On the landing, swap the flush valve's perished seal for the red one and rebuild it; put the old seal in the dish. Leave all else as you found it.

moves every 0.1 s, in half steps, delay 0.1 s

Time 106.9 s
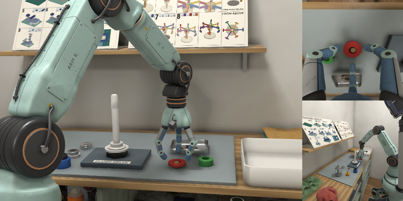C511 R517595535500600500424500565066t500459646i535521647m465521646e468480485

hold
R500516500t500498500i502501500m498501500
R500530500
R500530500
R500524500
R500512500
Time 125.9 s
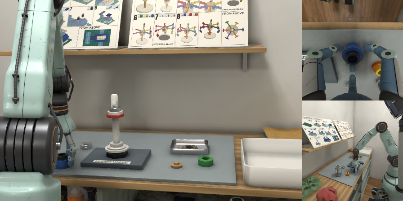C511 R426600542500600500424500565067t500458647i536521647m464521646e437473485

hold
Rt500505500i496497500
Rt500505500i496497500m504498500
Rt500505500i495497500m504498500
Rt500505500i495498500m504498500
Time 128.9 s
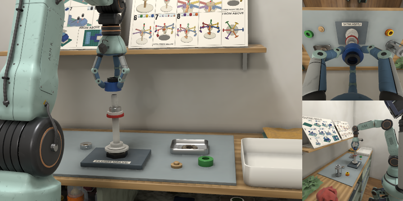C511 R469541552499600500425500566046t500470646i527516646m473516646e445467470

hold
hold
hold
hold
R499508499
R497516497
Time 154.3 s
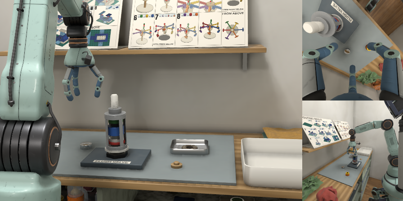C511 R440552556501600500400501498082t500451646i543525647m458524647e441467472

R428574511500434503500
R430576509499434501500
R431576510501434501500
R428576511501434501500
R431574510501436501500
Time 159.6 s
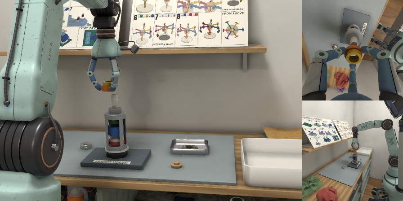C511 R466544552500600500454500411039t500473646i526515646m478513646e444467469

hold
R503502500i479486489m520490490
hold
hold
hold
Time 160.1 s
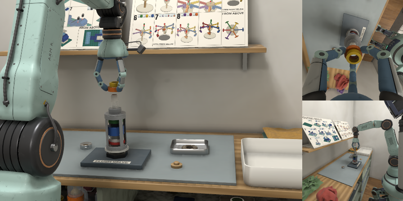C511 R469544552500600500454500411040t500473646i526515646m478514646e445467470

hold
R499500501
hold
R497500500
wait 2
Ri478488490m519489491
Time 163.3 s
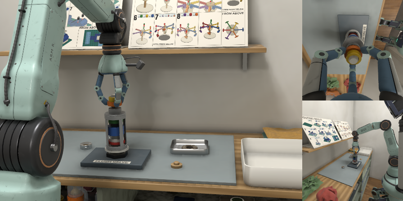C511 R469556552500600500424500435039t500473646i525515646m477513646e445468472

R501504499499606501500
R501504499499606499500
R500504497499608499500
R500504497500608500500
R500504497500606500500
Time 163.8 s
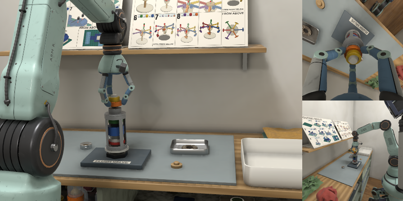C511 R469556552500600500402500519039t500473646i526515646m478513646e445468473

R500504497499608501500
R499504499499606501500
R499504499500606500500
R497504500500606500500
R497504500499608501500
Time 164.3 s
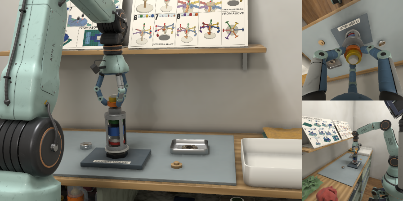C511 R469556552500600500463500593039t500473646i526515646m478513646e445468472

R497504500499610501500
R496504502500608500500t501516494m520491491
R496504502500608500500
R497504503500608500500
R497504503500610500500
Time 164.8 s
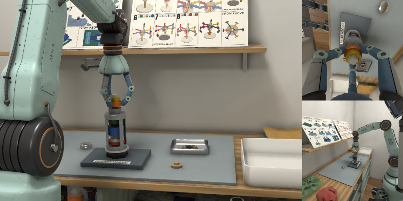C511 R469556551500600500567500574039t500472646i526514645m477513646e445468472

R497504503500610500500
R499504504500608500500
R499504504500606500500
R500504506500606500500
R500504506500608500500
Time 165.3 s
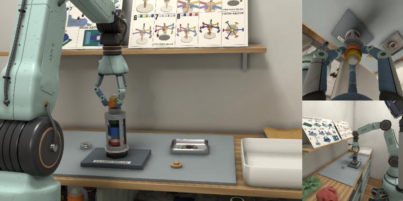C511 R469556551500600500600500492039t500472646i525515645m477513646e445468472

R502504504499608499500
R502504504499608499500
R502504504500608500500
R503504503501608499500
R503504503499606499500
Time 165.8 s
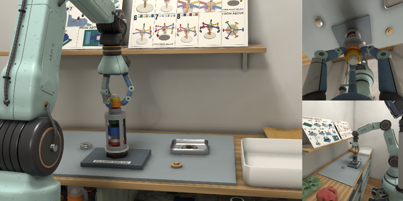C511 R468556551499600500546500411040t500472646i525515645m477513646e445468473

R503504503499598499500
R504504501500562500500
R504502501500522500500
hold
hold
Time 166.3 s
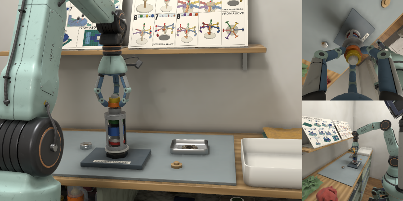C511 R468556552500600500491500400040t500473646i525515645m477513646e445468473

R501500501t501516494i480486490
hold
hold
hold
R500500500
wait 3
Rt501515494i481486490m519491491
R503502500500496500500t500507498i490493497m510496497
R503504500500486500500t500499500i500500501m500500501
R503504500500452500500t500498500i502501500m498501500
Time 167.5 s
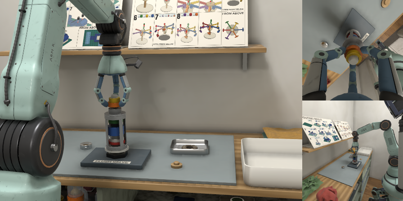C511 R468556552500600500492500400040t500473646i526515646m477513646e445468472

R503504500500416500500t500496500i504502500m497502500
R501504501500402500500t500494500i506502500m494505499
R500500500500398500500i504502500m494505499
R500500500500396500500i501500501m496503500
R500500500500398500500
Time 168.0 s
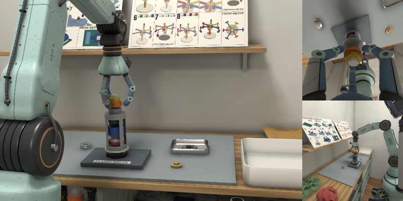C511 R469557552500600500561500421053t500466646i531518646m471517646e445468473

R500500500501398501500
R500500500501398501500
R500500500500396500500
R500500500500398500500
R500500500500398500500
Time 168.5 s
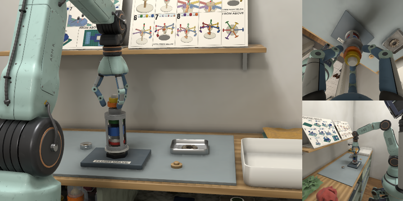C511 R469557552500600500600500506055t500465646i530517647m469518647e445468473

R500500500500396500500
R500500500500398500500
R500500500500398500500
R500500500500396500500
R500500500499398501500
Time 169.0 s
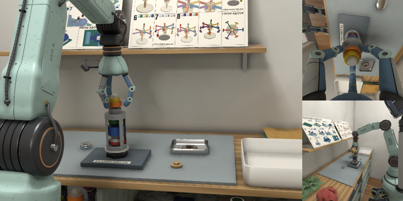C511 R469557552500600500551500586055t500465646i530517647m469518647e445468473

R500500500499398501500
R500500500500398500500
R500500500501398501500
R500500500501398501500
R500500500500396500500
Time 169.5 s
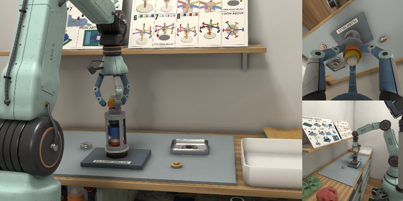C511 R469557552500600500457500590055t500465646i530517647m469518647e446468473

R500500500500398500500
R500500500500398500500
R500500500500396500500
R500500500500398500500
R500500500501398501500
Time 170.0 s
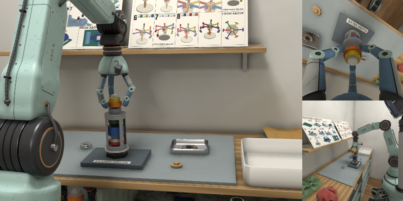C511 R469557552500600499401500515055t500465646i530517647m469518647e446468473

R500500500501398501500
R500500500500396500500
R500500500500398500500
R500500500501406501500
R500500500501440501500
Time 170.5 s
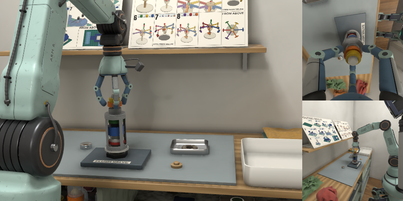C511 R469557552500600499432499427055t500465646i530517647m469518647e446468473

R500500500501478499500
hold
hold
hold
hold
R501500499
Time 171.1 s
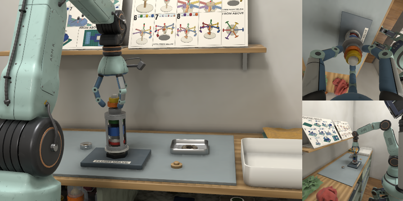C511 R469557552500600500454500411055t500465646i530517647m469518647e445468473

hold
hold
hold
R500500500499506501500t500504501i495497500m504497500
R500500500499514501500
R500500500500532500500t500504500i495497500m504497500
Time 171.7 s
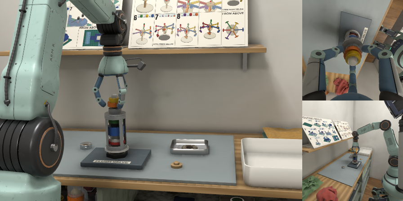C511 R469557552500600500451499413051t500467647i528516647m470517647e446468473

R500500500501550499500t500506500i495497500m504498500
R500500500500574500500t500506500i495497500m504498500
R500500500500594500500t500505500i499500500m504498500
R500502500499604499500t500504499i494498498m504498499
R500502500499606499500t500510496i485493494m512493495
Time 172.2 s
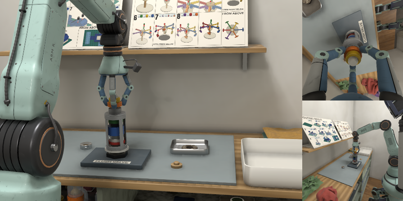C511 R469557552500600500408500461042t500472647i526514648m475515647e446468472

R500500500500606500500t500516493i477488489m519488491
R499500501500608500500t500518492i475487487m522486489
R499500501500606500500
R499500501500604500500m521487490
R499500501500606500500
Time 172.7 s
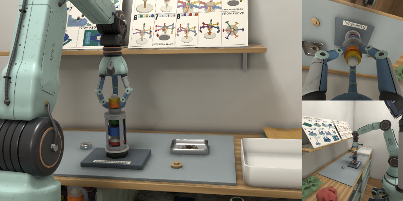C511 R469557551500600500418500557039t500473647i524513647m476514646e445468473

R500500503500608500500
R501500501500606500500
R501500501500604500500
R501500501500606500500
R501500501500608500500
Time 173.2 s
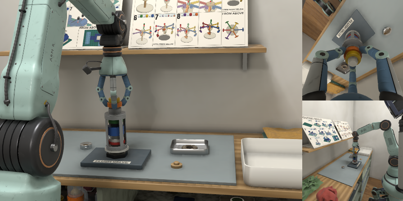C511 R469557551500600500514500599039t500473647i524513647m476514646e445468473

R501500501500608500500
R501500501500606500500
R501500501500606500500
R501500501500606500500
R501500501499608499500
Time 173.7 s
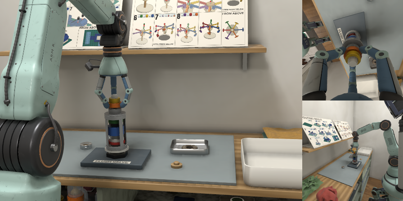C511 R469557552500600500587500550039t500473647i524513647m476514646e446468473

R501500501499606499500
R503500500500606500500
R501500499500608500500i477488489m521488490
R501500499500608500500
R500500500499608499500
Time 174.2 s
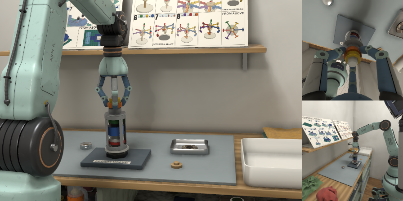C511 R469557552499600500588500452039t500473647i524513646m476514646e446468473

R500498500499604499500
R501498499500604500500
R501500499500606500500
R500500500499598499500
R500498500499560499500
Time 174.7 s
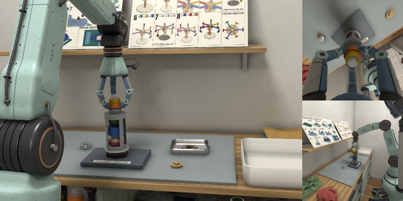C511 R469558552499600500508500400039t500473646i524513646m476514646e446468473

R500498500500522500500
Rt500512495i484491493m515492493
hold
hold
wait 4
R499498499500496500500t500506498i492495497m508496497
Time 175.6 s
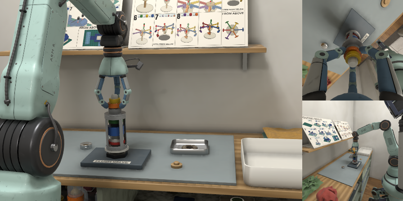C511 R469558552500600500490500401039t500473646i524513647m475514646e446468473

R499498499500486500500t500499500i499500500m501500500
R500498500500452500500t500498500i502501500m498501500
R500498500500416500500t500496500i503502500m497502500
R500498500500400500500t500493500i507504500m494504500
R500500500500398500500
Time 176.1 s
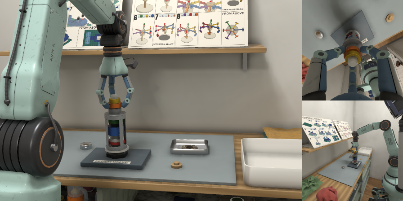C511 R469557552500600500544500410048t500468647i528516647m472516647e446468473

R500500500501398501500i504502500m497502500
R500500500501396501500t500499500
R500500500500396500500
R500500500500396500500i499500500
R500500500500396500500
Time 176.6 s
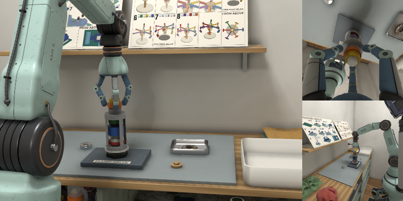C511 R469557552500600500597500477056t500464647i531518647m469518647e446468473

R500500500500400500500
R500500500500396500500
R500500500501396501500
R500500500500398503500
R500500500500396500500
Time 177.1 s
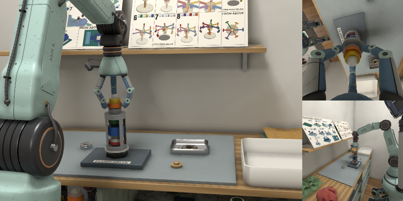C511 R469557552500600500574500568055t500464647i531518647m469518647e445468473

R500500500500398500500
R500500500500396500500
R500500500500398500500
R500500500500398500500
R500500500500396500500
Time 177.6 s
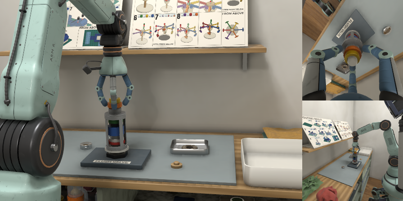C511 R469557552500600500485500599055t500464647i531518647m469518647e446468473

R500500500500398500500
R500500500500398500500
R500500500500396500500
R500500500501398501500
R500500500501398501500
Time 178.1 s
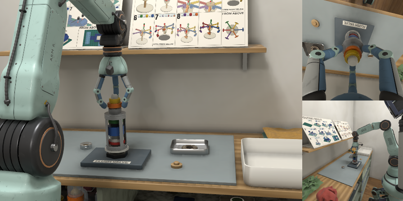C511 R469557552500600500409500542055t500464647i531518647m469518647e446468473

R500500500500398500500
R500500500500398500500
R500500500500398500500
R500500500500398500500
R500500500500400500500
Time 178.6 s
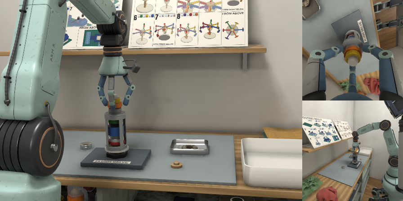C511 R469557552500600500414500449055t500464647i531518647m469518647e446468473

R500500500501404501500
R500500500501440501500
R500500500500480500500
hold
hold
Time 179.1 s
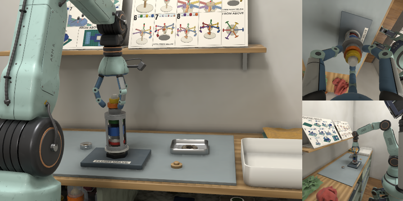C511 R469557552500600500455499411055t500464647i531518647m469518647e446468473

hold
hold
R500502500
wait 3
R500500500500506500500t500505500i495497500m504498500
R500500500500514500500
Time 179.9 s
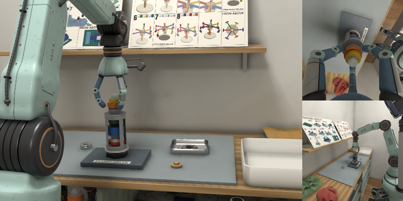C511 R469557552500600500454499411055t500464647i531518647m469518647e446468473

R500500500500530500500t500505500i495497500m504498500
R500500500500550500500t500505500i495497500m504498500
R500500500500576500500t500505500i497499500m504497500
R500500500499594499500t500505500i499500499m504497500
R500500500499604499500t500500499m501499500
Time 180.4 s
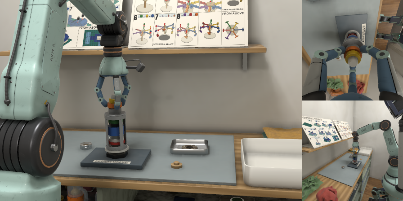C511 R469557552500600500423500436043t500472647i526514648m474515647e446468473

R499502499500604500500t500507497i489494496m508495497
R499502499500608500500t500514495i480489492m516491493
R500500500500608500500t500519492i475487488m521487489
R500500500499606499500i477488489
R500500500499608499500
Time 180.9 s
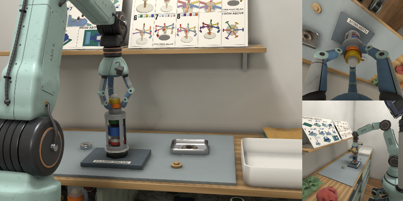C511 R469558552500600500404500529039t500473646i524513646m476514646e446468473

R500500500500608500500i477487489
R500500500500606500500
R500500500500606500500
R499500501500606500500
R500498500500604500500
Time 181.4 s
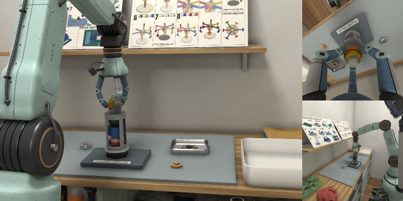C511 R469558552500600500475500597038t500473646i524513646m476514646e446468473

R501498501500608500500
R501500501499606499500
R500500500499606499500
R500500500500608500500
R501498501500608500500
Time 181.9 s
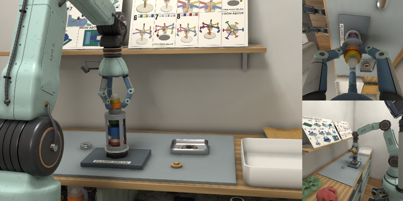C511 R469558552500600500568500574038t500473646i524513646m476514646e446468473

R501498501500606500500
R500500500500604500500
R500500500499606499500
R500498500499606499500i478487490
R500498500500606500500
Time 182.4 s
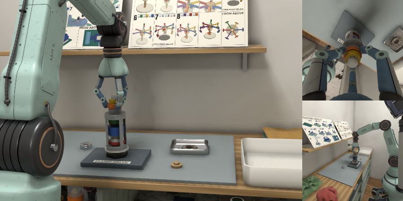C511 R469558552500600500598500481038t500473646i524513646m476513646e446468473

R500500500500606500500
R500500500500606500500
R500498500500606500500
R500500500500606500500
R500500500500600500500
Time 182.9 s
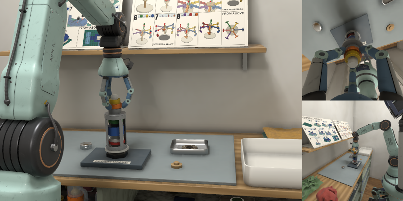C511 R469558552500600500537500407038t500473646i524513647m476514646e446468473

R500498500499560501500
R500498500499522501500
Rt500513496i485490494m514491494
hold
Ri484490493
